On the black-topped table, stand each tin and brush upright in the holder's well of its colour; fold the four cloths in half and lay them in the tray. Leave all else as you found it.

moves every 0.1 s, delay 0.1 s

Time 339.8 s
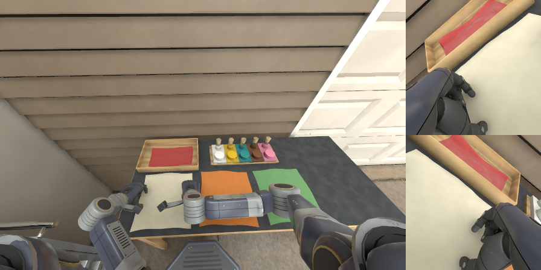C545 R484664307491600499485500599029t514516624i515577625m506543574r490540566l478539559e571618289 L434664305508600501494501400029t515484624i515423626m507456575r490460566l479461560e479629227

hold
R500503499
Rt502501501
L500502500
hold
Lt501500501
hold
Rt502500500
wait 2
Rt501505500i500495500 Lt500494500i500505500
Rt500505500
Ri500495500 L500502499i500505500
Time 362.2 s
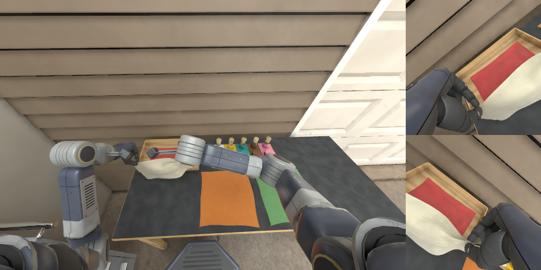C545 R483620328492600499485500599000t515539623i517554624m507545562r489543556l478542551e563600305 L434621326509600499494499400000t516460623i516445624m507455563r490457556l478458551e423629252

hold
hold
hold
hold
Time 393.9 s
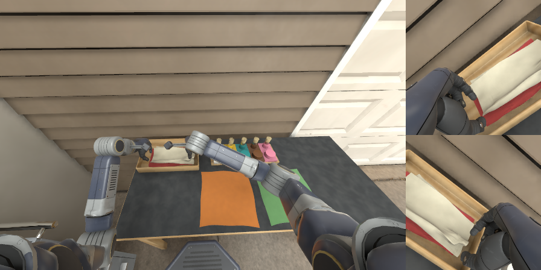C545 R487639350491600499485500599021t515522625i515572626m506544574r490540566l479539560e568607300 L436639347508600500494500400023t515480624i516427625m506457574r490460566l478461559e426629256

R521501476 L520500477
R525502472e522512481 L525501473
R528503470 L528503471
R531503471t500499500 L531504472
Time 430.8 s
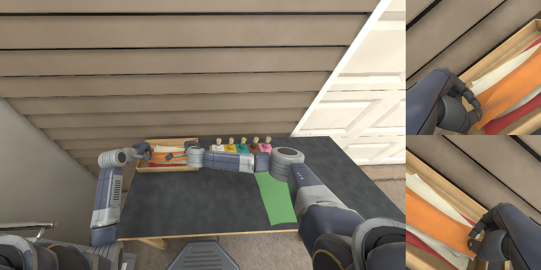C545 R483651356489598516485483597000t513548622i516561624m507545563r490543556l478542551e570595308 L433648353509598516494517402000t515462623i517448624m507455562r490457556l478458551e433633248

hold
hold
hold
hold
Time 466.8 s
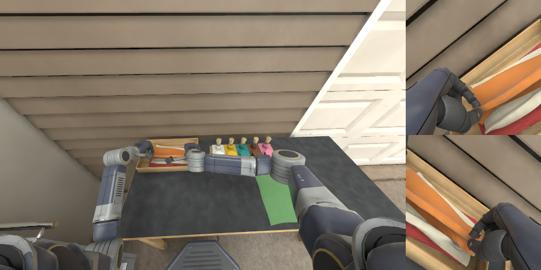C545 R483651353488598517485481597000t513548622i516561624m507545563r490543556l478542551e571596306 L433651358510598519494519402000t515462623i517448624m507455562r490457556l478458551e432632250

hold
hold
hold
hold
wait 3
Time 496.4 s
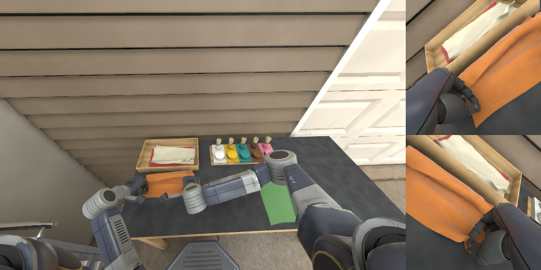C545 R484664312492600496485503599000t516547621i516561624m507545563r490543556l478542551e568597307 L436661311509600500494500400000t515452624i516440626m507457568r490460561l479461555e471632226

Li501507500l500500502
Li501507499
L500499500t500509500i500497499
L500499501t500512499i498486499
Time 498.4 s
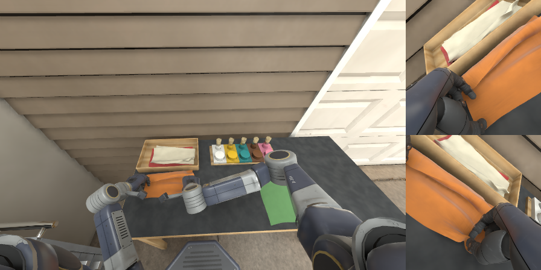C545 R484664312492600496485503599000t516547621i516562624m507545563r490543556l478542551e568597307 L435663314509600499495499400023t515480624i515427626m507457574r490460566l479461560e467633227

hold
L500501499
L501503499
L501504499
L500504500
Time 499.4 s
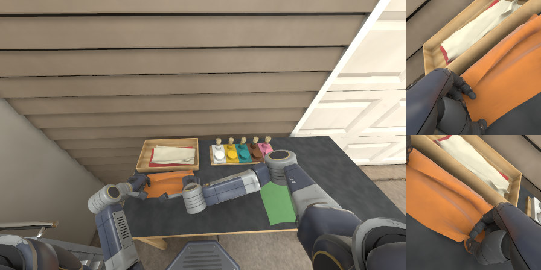C545 R484664312491600496485503599000t516547621i516562624m507545563r490543556l478542551e568597307 L435664315509600500495500400023t515480624i515428625m507457574r490460566l479461560e467633227

hold
hold
Lt499498500
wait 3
Li499498500
hold
Lt499498500i499497501
L500504499
hold
hold
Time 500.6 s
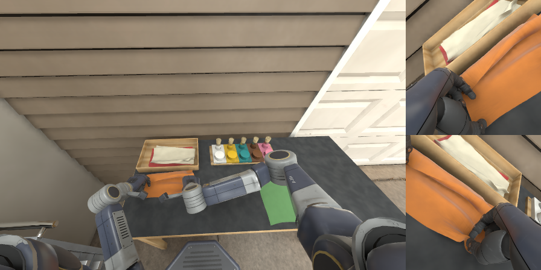C545 R484664312491600496485503599000t516547621i516562624m507545563r490543556l478542551e568597307 L435664314509600499495500400023t515480624i515427625m507457574r490460566l479461560e467633227

Lt500494500i500505500
Lt500495500
Lt500494500i500506500
Lt500499500i500507500
Lt500497499i500503499
Lt501490498i501509498m500500499r500500499l500500499
L500504498t501483497i502515496m500500497r500500497l501500497
Lt502479495i503519495
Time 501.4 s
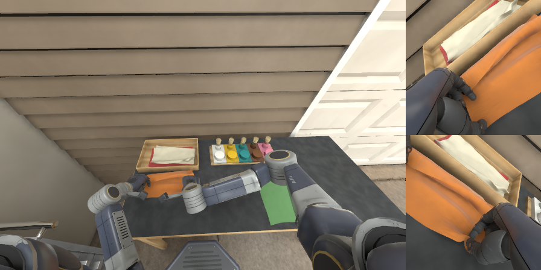C545 R484664312491600496485503599000t516547621i516562624m507545563r490543556l478542551e568597307 L435664315509600499495500400020t515479624i515431625m507457574r490460565l479461559e467633227

Lt501484496m500500497r500500497l501499497
Lt501486497m500500497r500500497l501500497
Li500502500m500500497
Lt500495499i500502500m500500497r500500497l500500498
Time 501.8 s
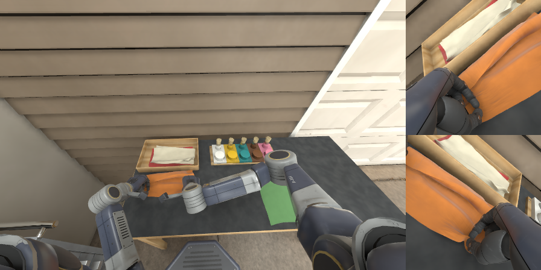C545 R484664312492600496485503599000t516547621i516562624m507545563r490543556l478542551e568597307 L436665314509600499495499400000t516463621i518448621m507457570r490460561l479461555e467633227

Lt500494499i500503500m500500497r500500497l500500498
R500500499 L500501499t500494499i500504500m500500497l500499498
R500501498 L500501497t500493498i500504499m500500497r500499498l500499498
R500502496 L500502495t501492498i501505499m500500497
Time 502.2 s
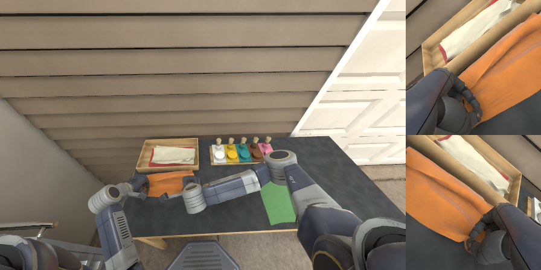C545 R484664312491600496485503599000t516547621i516562624m507545563r490543556l478542551e568597307 L436665314509600499495499400000t516461622i517449622m507457566r491460558l479460553e468633227

R501503494 L500502492t501492498i501506498m500499498r499499499l500499499
R501503492 L500501490r499499499
R501503491 L500502488i501508497m500499499l500499499
R501503491 L500502487t500493498r500499499l500499499
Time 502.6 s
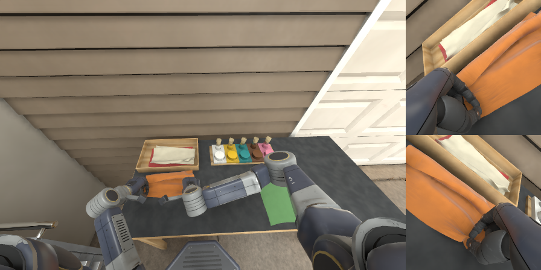C545 R484665310491600496485502599000t516547621i516562624m507545563r490543556l478542551e568598306 L436665311509600499494500400000t516458622i517448623m507456563r490459557l479459552e470632226

R501502492 L500502488i502509497r500499499
R501502492 L500503489
R501503492 L500503490t501493497i502510496r500499499
R500503493 L501503491t501492497i501511496
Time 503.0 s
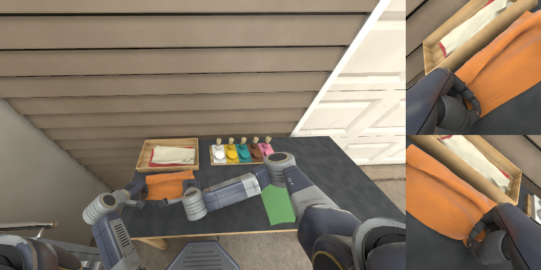C545 R485665308491600497485502599000t516548621i516562624m507545563r490543556l478542551e567599306 L435664307509600500495500400000t515458622i518447624m507455563r490458556l478458551e474631224

hold
L500503496
L499503497499501501500
R500500499500500500500 L500500499500500500500t500503503i499495502m499501512r500503510l501503509
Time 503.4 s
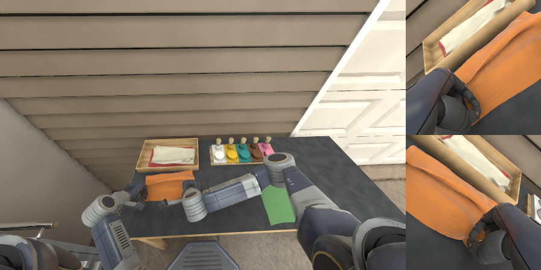C545 R485665308491600497485502599000t516548621i516562624m507545563r490543556l478542551e567600305 L436664306509600500494500400000t515457622i517447624m507455563r490457556l478458551e475630224

Lt500502503
Lt500500502i499495501
R500500499 Lt500497501
Lt500496500
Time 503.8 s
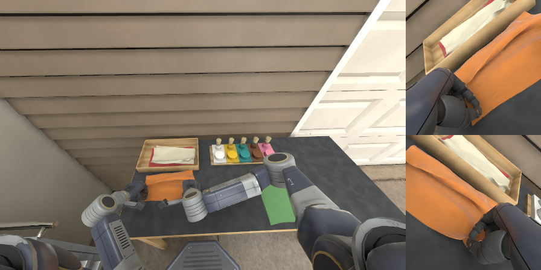C545 R485665308491600497485502599000t516548621i516562624m507545563r490543556l478542551e567600306 L436664307509600500495501400000t515457624i516444625m506456574r490460565l479461559e475630224

hold
R500498499 L500499500t500497498i500503499m500500499
R500496499 L500497500t501491496i502509497m500500497r500499498l500499498
R500495500501500500500 L500495500499500500500t502487494i503514495r500500497l501500497
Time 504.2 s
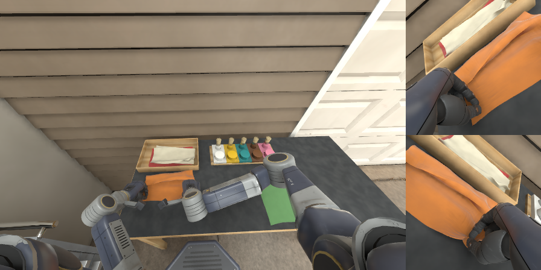C545 R485664308491600497485502599000t516548621i516562624m507545563r490543556l478542551e567600306 L436664307509600500495500400000t515455624i516443625m506456574r490460566l479461560e475630224

R500495500 L500494499t502486495i503514495m500500497r500500497l501500497
L500495499m500500497r500500497l501500497
Lt501487495i501513495m500500497r500500497
Lm500500497r500500497l500500498
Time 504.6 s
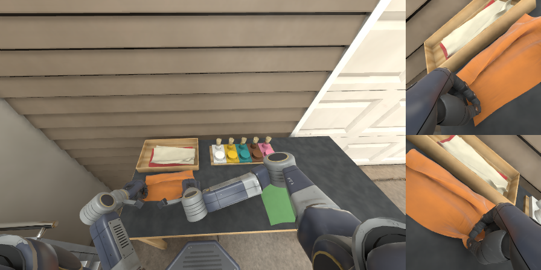C545 R485663308491600498485501599000t516548621i516562624m507545563r490543556l478542551e567599306 L436662307509600499495499400000t515454624i518444625m506456570r490460562l479461556e474631224

R500499499 Lm500500497r500500497l500500498
hold
L500499500t501495497i501507497m500500499r500499500
L500499502t501511500i500494500m500501503r500500502l500500503
L500499503t501521501i499483501m500501505r500499505
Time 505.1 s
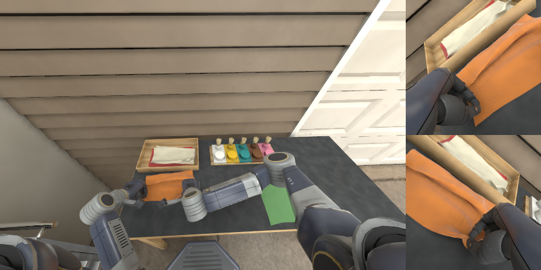C545 R485662308491600498485501599000t516548621i516562624m507545563r490543556l478542551e567599306 L436662307509600499495499400000t515454624i517444625m506456567r490460559l479461553e474631224

L500498503t500525501i498481502m500499504l500501503
L500499503500501500500m500499503r500500504l500500502
L500500503m500500502l500500502
L500501502t500503500m500500502r500500502
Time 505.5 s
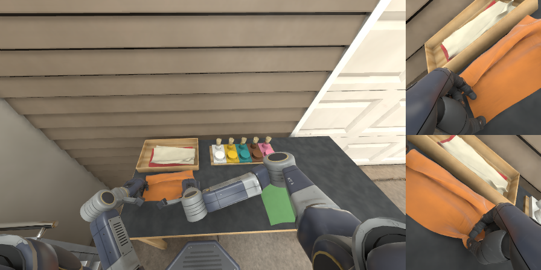C545 R485662308491600498485501599000t516548621i516562624m507545563r490543556l478542551e567599306 L436661308509600499494499400022t515478624i515427626m506456572r490459564l479461557e471632225

L500501502m500500501l500500502
L501501502t500499500i500500499m500500501
L501501501t500499500
L500500500
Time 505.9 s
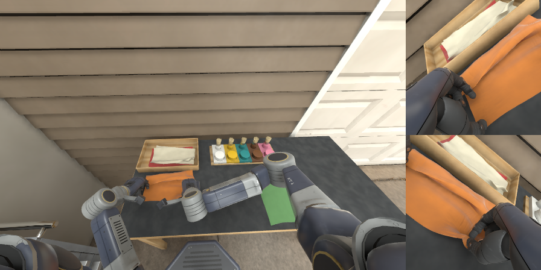C545 R485662308491600498485501599000t516548621i516562624m507545563r490543556l478542551e567599306 L436662310509600499494499400025t515481624i515425626m506456574r490459566l478461559e470632226

hold
hold
L501502500
L501505500
L501504500
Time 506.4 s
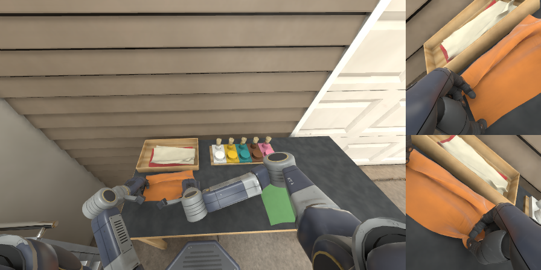C545 R485662308491600498485501599000t516548621i516562624m507545563r490543556l478542551e567599306 L436663310509600499494499400024t515480624i515425625m506456574r490459566l478461560e470632226

Li500501500
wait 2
L501500499
L501502499
L501504499
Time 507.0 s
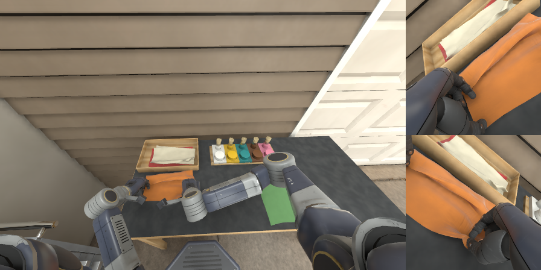C545 R485662308491600498485501599000t516548621i516562624m507545563r490543556l478542551e567599306 L436664310509600499494499400024t515480624i515426625m506456574r490459566l478461560e470632225

L501505499499500500500
Lt500499500
L500505499499500500500
hold
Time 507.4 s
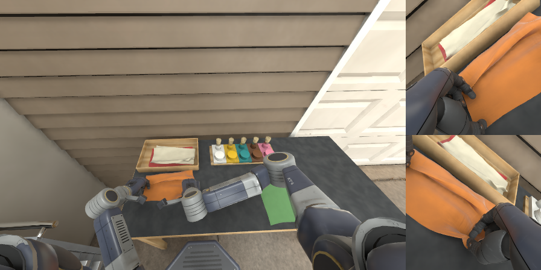C545 R485662308491600498485501599000t516548621i516562624m507545563r490543556l478542551e567599306 L436664311509600499494499400024t515480625i515426625m506456574r490459566l478461560e470632226

hold
Lt500498500
hold
L500504498
hold
Lt500498500
hold
R500500499 Lt500497500
hold
Li499501500
hold
Lt500497499
hold
Lt501497499
Lt500495500i500505500
L500505498t500497500
Lt500497500
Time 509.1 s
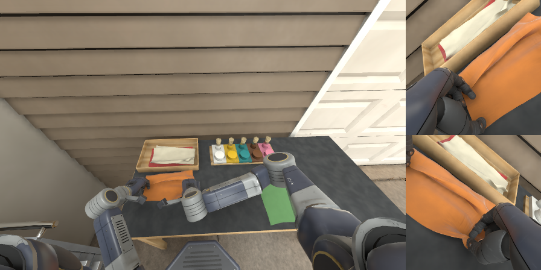C545 R485663308491600498485501599000t516548621i516562624m507545563r490543556l478542551e567599306 L436664311509600499494500400020t515477624i515427625m506456574r490459566l478461560e470632226

Lt500496500i500505500
L500505498i501500500
hold
Lt500496500
L500506498499500500500t500496500
L500507498500500500500t500495500i499500500
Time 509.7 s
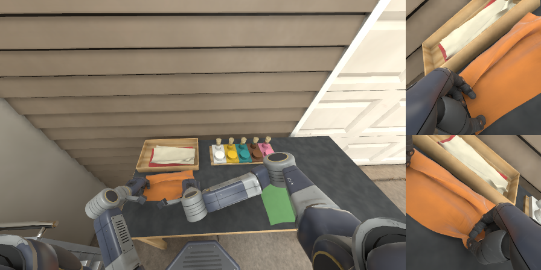C545 R485663308491600498485501599000t516548621i516562624m507545563r490543556l478542551e567599306 L436664311509600499494500400017t515474625i515427625m506456574r490459566l478461560e470632226

hold
Lt500495499i500505500
Lt501488497i502513498m500500497r500500498l501499498
Lt502480494i503521495r500500497
Lt502477493i503523494m500500497l501499497
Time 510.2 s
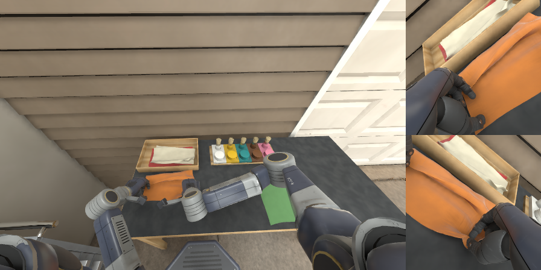C545 R484663308491600498485501599000t516548621i516562624m507545563r490543556l478542551e567599306 L436664311508600500494500400016t515473625i515427626m506456574r490459565l479461559e470632226

Lm500500497r500500497
Li501511497m500500497r499500497l500500498
Lt500493497i501510497m500500497l500500498
Lt500492497i501511497m500500497r500500497l500500498
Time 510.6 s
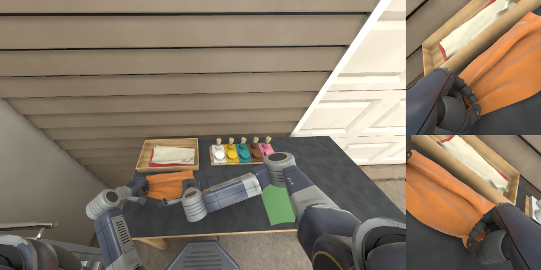C545 R485663308491600498485501599000t516548621i516562624m507545563r490543556l478542551e567599306 L436665311509600500494501400000t517456620i517441622m506456569r490459562l479460556e471632225

Li502512496m500500497l500499498
R500499500t501507497i501489497 L500504497t501492497m500500497r500499497l500499498
R500497501 L500502498i502512497m500500497l500499498
R500495502 L500499498t501493498i502511497r500499498l500499498
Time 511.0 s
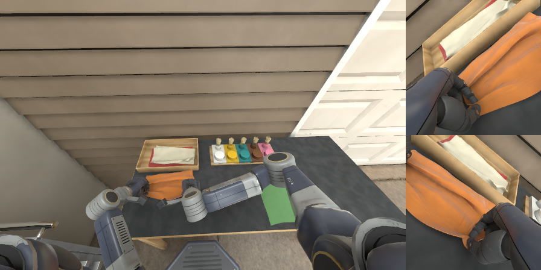C545 R485662308491600498485501599000t516547621i516562624m507545563r490543556l478542551e567599306 L436665311509600500494501400000t516455620i516441623m506456566r490459559l478459553e471632225

R500492503501500500500t502509497i502488497 L500494499m500499498r500499498l500499498
R500490504 L500490500t500491497i501511496
R500489505501500500500i502488496 L500487502r499499499
R500488506t501511496i502487496 L500486503501500500500
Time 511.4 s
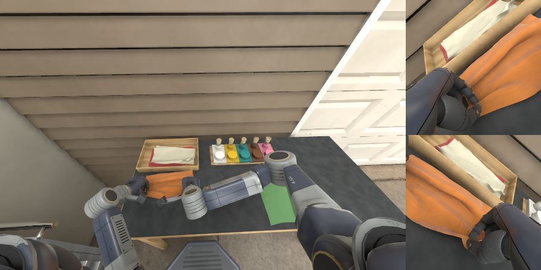C545 R485659309491600498485500599000t515547622i516561625m507545563r490543556l478542551e568598306 L436662311509600499494500400000t517456621i517441624m507455563r490458556l478458551e470632225

R500488507502500500500i502487495e500491505 L499486503502500500500
R500488507502500500500 L500487503502500499500r500499500
R500488506502500500500i502486495 L500487504
R500489505 L500487503501501500500
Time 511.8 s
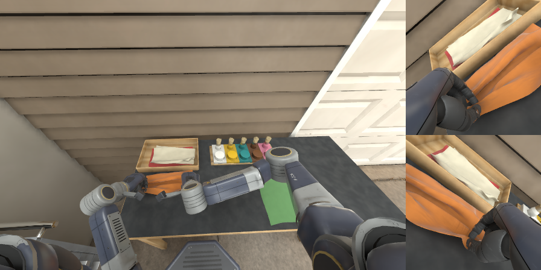C545 R484654313491600500485498599000t515547622i516561625m507545563r490543556l478542551e568595308 L436657313509600501494502400000t516456621i516441624m507455563r490457556l478458551e467633227

R500493503 L500492501
Rt502511495 L500498500501500500500t501492497
L501500499
hold
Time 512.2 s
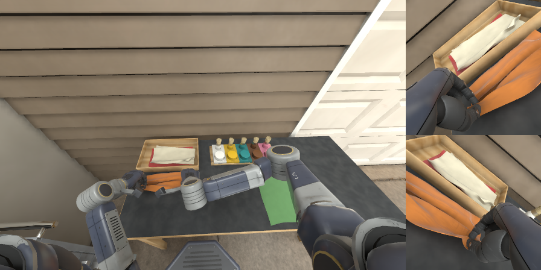C545 R484651314491600502485497599000t515547622i515561625m507545563r490543556l478542551e568593309 L436653314509600502494503400000t516456621i516441624m507455563r490457556l478458551e465634228

hold
hold
hold
hold
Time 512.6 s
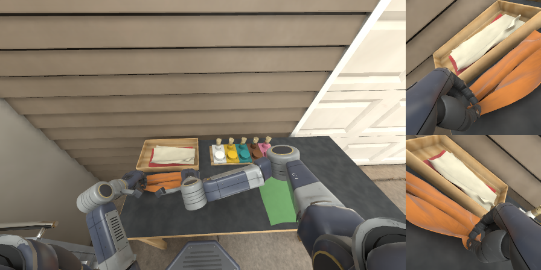C545 R484651314491600502485497599000t515547622i515561625m507545563r490543556l478542551e568593309 L436653314509600502494503400000t516456622i516441624m507455563r490457556l478458551e465634228

hold
hold
hold
hold
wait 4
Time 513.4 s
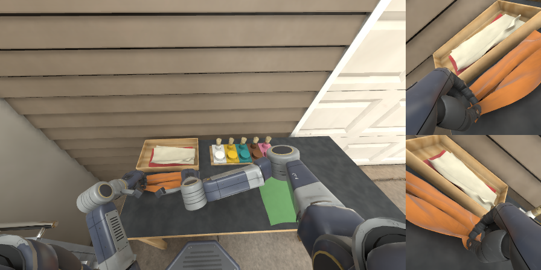C545 R484651314491600502485497599000t515547622i515561625m507545563r490543556l478542551e568594309 L436653314509600502494503400000t516456622i516442624m507455563r490457556l478458551e465634228

hold
hold
hold
hold
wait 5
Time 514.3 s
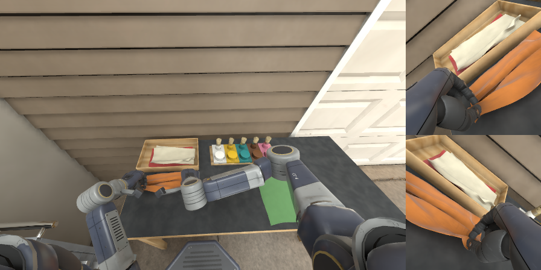C545 R484651314491600502485497599000t515547622i515561625m507545563r490543556l478542551e568594309 L436653314509600502494503400000t516456622i516442624m507455563r490457556l478458551e465634228

hold
hold
hold
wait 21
R501495501501500500500 L500495501
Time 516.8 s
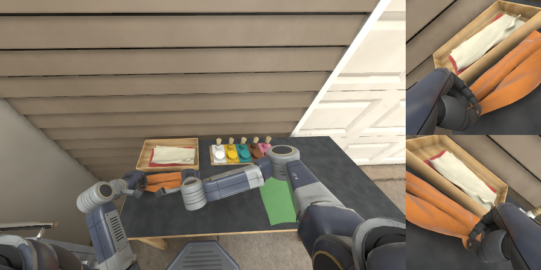C545 R484651314491600502485497599000t515547622i515561625m507545563r490543556l478542551e568594309 L436653314509600502494503400000t516456622i516442623m507455563r490457556l478458551e465634228

R501490503 L500490503501500500500
R501485505502500501500 L500485504502500500500i502510497
R500483506e502490504 L499483504502500500500
R500480508502500500500 L499480505502500500500
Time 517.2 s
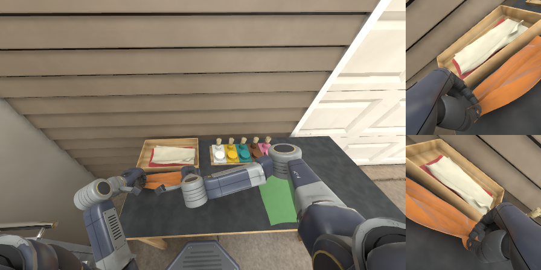C545 R485647316490599504485495599000t515547622i515561625m507545563r490543556l478542551e569592309 L435649316509599504494505400000t516456622i516442624m507455563r490457556l478458551e462634229

R501478508503500500500 L499478506502500500500t500490496i501511496
R501477508503500500500 L499477507503500500500
R500476509502500500500e502487505 L500477507
R500476508502500500500e502485506 L500476507502500499500
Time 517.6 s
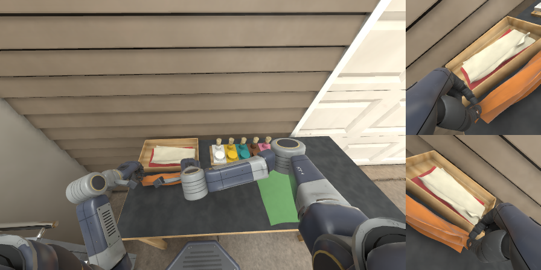C545 R485637320490599507485492599000t515547622i515561625m507545563r490543556l478542551e569588311 L435639319509599508494508401000t516457622i516442624m507455563r490457556l478458551e454635233

R500476507502500501500 L500476507502500499500
R500476507502500501500 L500476507502500500500
R501476508502500500500 L500476507502500500500
R501476508503500500500 L500476507503500500500
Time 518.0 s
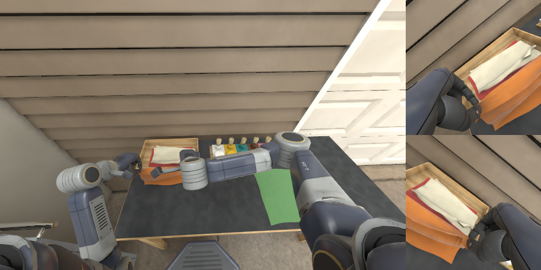C545 R484627324489599510485489598000t515548622i515561625m507545563r490543556l478542551e570582313 L435629322509599510494511401000t516457622i516442624m507455563r490457556l478458551e444635239

R500476507e500486504 L500476507
R500476507502500500500e500485504 L500476507502500499500
R500477507502500500500e501487503 L500476507502500499500e474491517
R500477507 L500476507502500500500
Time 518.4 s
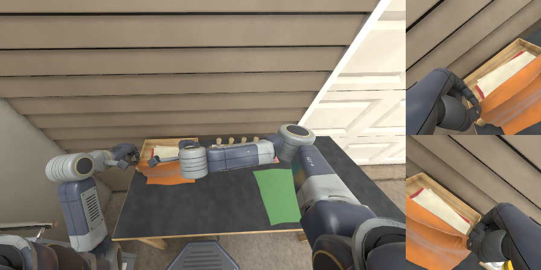C545 R484616328490599513485486598000t515548622i515561625m507545563r490543556l478542551e570576314 L435618326510599514494514401000t516457622i516442624m507455563r490457556l478458551e433633246

R500476508502500500500 L500476507
R500477507 L501478507501500500500
R501480506 L501480506
R501483505501500501500 L500482505501500500500
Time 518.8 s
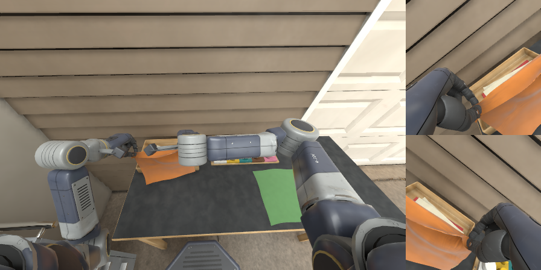C545 R484607332490598515485484598000t515548622i515561625m507545563r490543556l478542551e570572315 L435609330510598515494516401000t516457622i516442624m507455563r490457556l478458551e423628255

R501485504e503490501 L500485504
R501488503e502490501 L500489503
R500491502e501495501 L501491502
Re499500500
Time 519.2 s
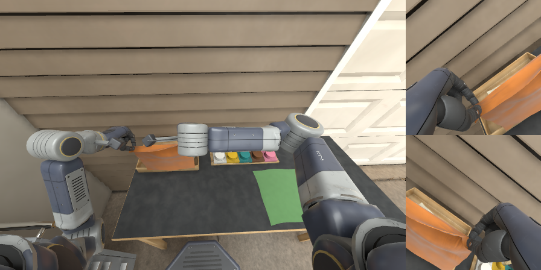C545 R484601334489598515485483597000t515548622i515561625m507545563r490543556l478542551e570567316 L434603332510598516494516402000t516457622i516442624m507455563r490457556l478458551e418624261

hold
R501499499 L500499499501500500500
hold
L501499499
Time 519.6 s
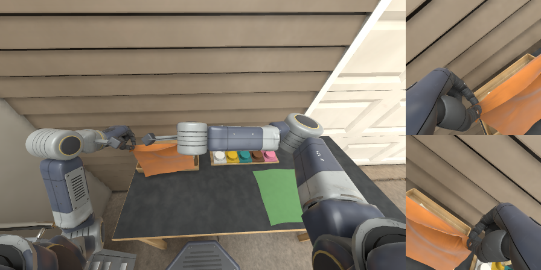C545 R484600334489598515485483597000t515548622i515561625m507545563r490543556l478542551e570568316 L434602332510598516494517402000t516457622i516442624m507455563r490457556l478458551e417623261

hold
hold
hold
hold
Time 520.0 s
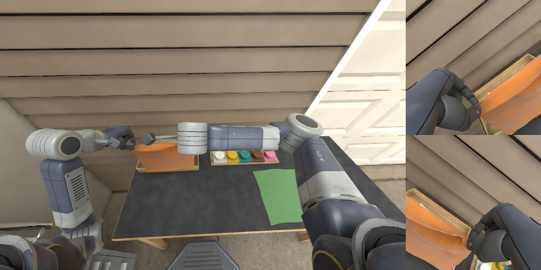C545 R484600334489598515485483597000t515548622i515561625m507545563r490543556l478542551e570568316 L434602332510598517494517402000t516457622i516442624m507455563r490457556l478458551e418623261

hold
hold
hold
hold
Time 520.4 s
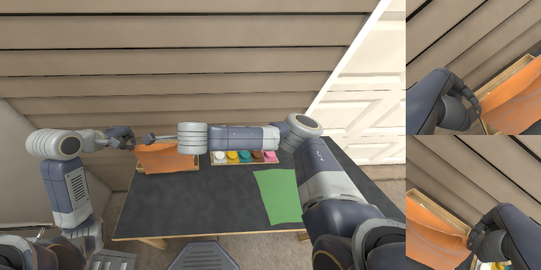C545 R484600334489598516485483597000t515548622i515561625m507545563r490543556l478542551e570568316 L434602332510598517494517402000t516457622i516442624m507455563r490457556l478458551e418623261

hold
hold
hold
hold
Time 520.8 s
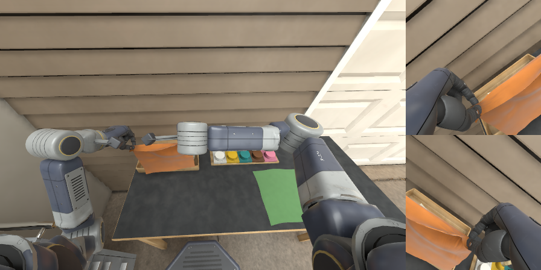C545 R484600334489598516485483597000t515548622i515561625m507545563r490543556l478542551e570568316 L434602332510598517494517402000t516457622i516442624m507455563r490457556l478458551e418623261

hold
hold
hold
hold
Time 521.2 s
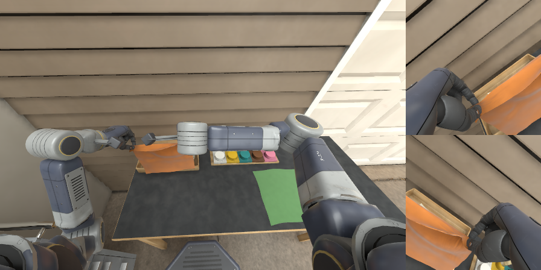C545 R484600334489598515485483597000t515548622i515561625m507545563r490543556l478542551e570568316 L434602332510598517494517402000t516457622i516442624m507455563r490457556l478458551e418623261

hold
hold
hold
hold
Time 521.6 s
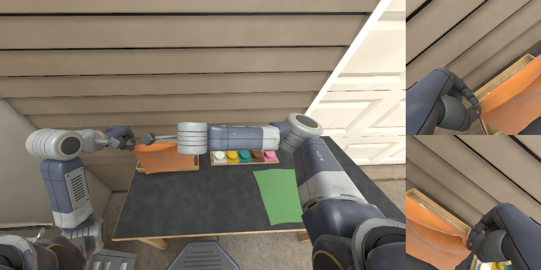C545 R484600334489598516485483597000t515548622i515561625m507545563r490543556l478542551e570568316 L434602332510598517494517402000t516457622i516442624m507455563r490457556l478458551e418623261

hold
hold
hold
R500503502 L500501502
R499506505 L499502505
